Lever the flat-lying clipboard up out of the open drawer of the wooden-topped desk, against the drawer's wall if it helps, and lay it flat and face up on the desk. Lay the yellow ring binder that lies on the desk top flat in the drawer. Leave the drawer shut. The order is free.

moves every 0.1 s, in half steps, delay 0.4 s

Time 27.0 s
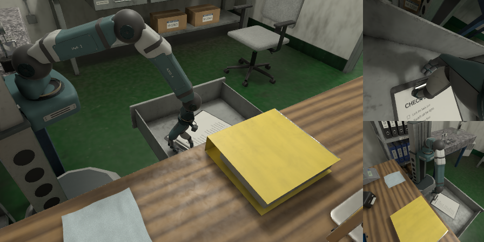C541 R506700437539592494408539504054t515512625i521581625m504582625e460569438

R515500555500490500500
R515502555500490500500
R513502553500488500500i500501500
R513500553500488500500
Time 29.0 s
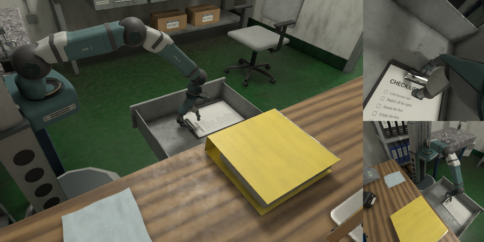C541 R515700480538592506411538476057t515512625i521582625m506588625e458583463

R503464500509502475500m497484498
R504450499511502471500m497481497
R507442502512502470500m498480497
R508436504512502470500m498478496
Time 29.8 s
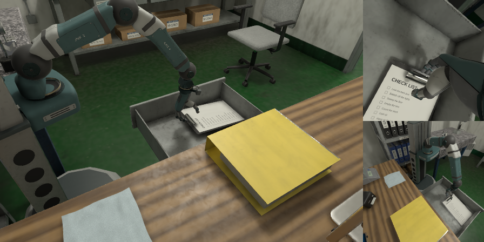C541 R513686480558580515423560480058t515512625i521582625m504589626e451560460

R528440519514502469500
R530444519515502468500m499494502
R530448515514502469500m499502505
R528450513514500469500
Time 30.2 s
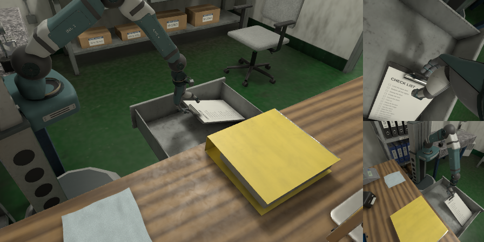C541 R514674481571568520434574485051t515512625i521582625m504575621e445550458

R527454515513500472500m498515507
R521466511510500480500m498517506
R517478505506500485500m498520506
R511490501m499521506
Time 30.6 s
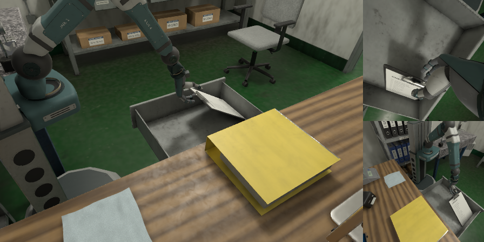C541 R519661484583549526452587492043t516512625i521582625m503560619e439541456

Rm499521505
Rm500523505
Rm501524505
R511506501m501524504
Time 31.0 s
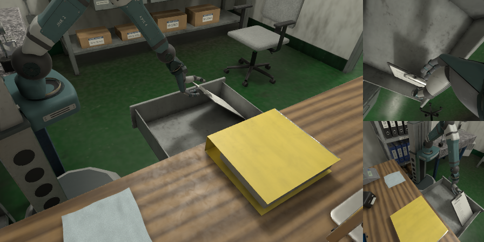C541 R522653486589535529464593497047t516512625i521582625m503567622e436538455

Rm500524504
Rt500505500i500496500m499511505
R521512504500502500500t500506500i500495500m498501503
R531516507498502504500i500495500m498498502
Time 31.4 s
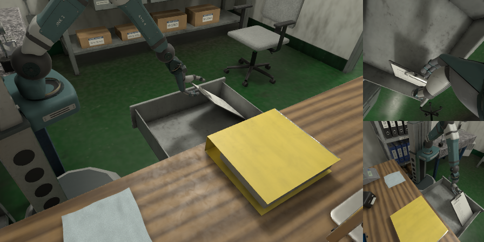C541 R521652486589535529464593497051t516512625i521582625m505575623e435537455

R540524509496502511500t499505500i500495500m499499502
R550528509494502515500t499504500i500495500m500502505
R551530506494504515500t500505500i500495500m500507509
R540524502496502511500t500505500i500495500m500502504
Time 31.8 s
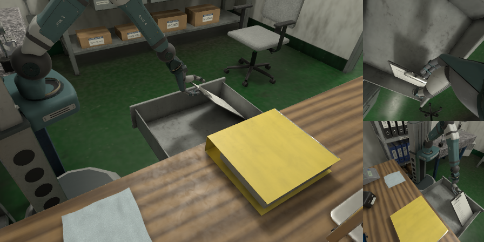C541 R522653487588537528462593496041t516516625i521578625m505568622e436537455

R516504498498502504500t500506500i500495500m500502500
Rt500506500i500495500
R502500499500500500500t500506500i500495500
Rt500506500i500494500
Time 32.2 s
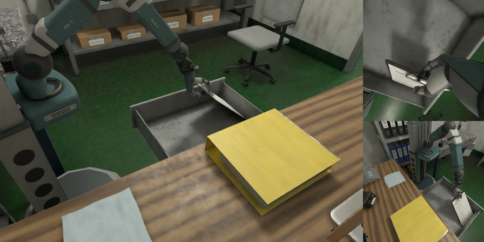C541 R530659489584548526452588493032t515521625i521572626m504566626e441544457

Rt500505500i500494500
R500500500t500505500i500496500
Rt500505500i500500499
Rt500501499i500498499
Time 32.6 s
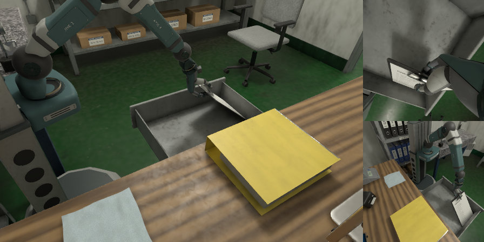C541 R531659489584549525452587493023t515529625i521565626m504569625e443546457

Rt501509497i500491497m500497499
Rt502519493i499483495m500493498
Rt503528488i499478492m500490497
Rm500492497
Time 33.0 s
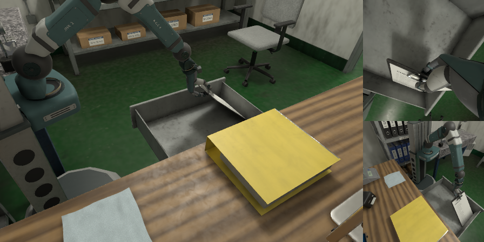C541 R531659489584549525452587493017t515534625i521564626m504569625e443546457

Rm500492497
hold
hold
hold
hold
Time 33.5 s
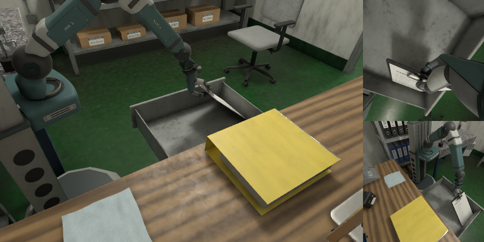C541 R531659489584549525451587493013t515535624i524560625m504566624e443546457

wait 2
R498488497
R491470495
R482446494
R475428491500500497500t504528488i496480492
R473416488502500496500
R473412485502502496500
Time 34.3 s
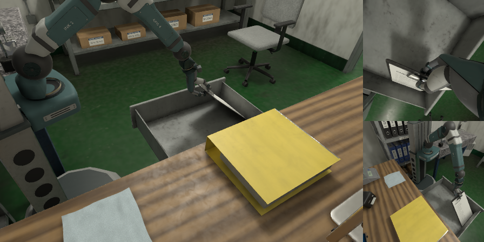C541 R531657488584549525451587492013t515535624i524560625m504566625e442545457

R474410480502502496500
R477410470503504495500
R480410458503508495500
R483410450504510492500
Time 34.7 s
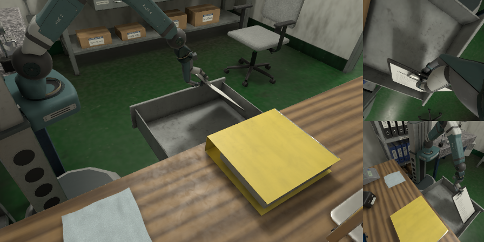C541 R526641486584547526453588493013t515535624i520561626m504566624e434535454

R486414440504512492500
R488416433505514491500
R491416426505516491500
R492418425504518489500
